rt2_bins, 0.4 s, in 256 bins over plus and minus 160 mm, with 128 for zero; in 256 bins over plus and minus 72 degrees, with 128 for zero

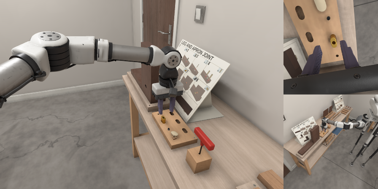R 860 57 89, 0 0 -100, -91 42 0, 38. Base. Camera 410 -303 507, 57 64 -52, 74 -67 -2

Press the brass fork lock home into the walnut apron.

0 128 131 122 128 128 128 167 128 128 128
